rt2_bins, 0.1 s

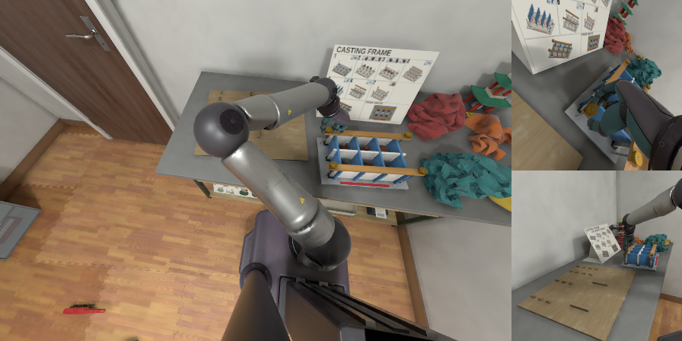R 504 -69 121, 0 0 -100, 34 -94 0, 35, tips 14 23 124, 24 72 125, 6 72 125, -10 41 62, -22 40 55. Base. Camera 4 164 671, 44 6 -90, 14 -99 0

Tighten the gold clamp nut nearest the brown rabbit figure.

0 128 128 127 128 128 148 201 128 128 128 128 128 128 128 128 128 128 128 128 128 128 128 128 128 128
